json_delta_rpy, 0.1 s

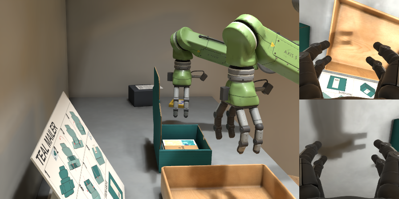R 496 -285 87, 0 1 -100, 17 98 1, 108, tips 19 -65 148, 18 59 149, -18 60 149, -18 -61 149. L 458 257 165, 0 0 -100, -27 96 0, 89, tips 18 58 147, 18 -47 147, -18 -48 147, -18 47 146. Base. Camera 767 1185 517, -10 -96 -26, -99 10 2

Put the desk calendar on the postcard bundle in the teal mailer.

{"right": {"position": {"x": -4.0, "y": -22.7, "z": -2.1}, "rotation": {"roll": 0.0, "pitch": 0.0, "yaw": -0.6}, "grip": 0.95}, "left": {"position": {"x": 0.0, "y": -0.3, "z": 0.1}, "grip": 0.56, "thumb": {"thumb_x": 0.0, "thumb_y": -3.1, "thumb_z": 0.0}, "index": {"index_x": 0.0, "index_y": 3.6, "index_z": 0.0}, "middle": {"middle_x": 0.0, "middle_y": 3.5, "middle_z": 0.0}, "ring": {"ring_x": 0.0, "ring_y": -3.4, "ring_z": 0.0}}}
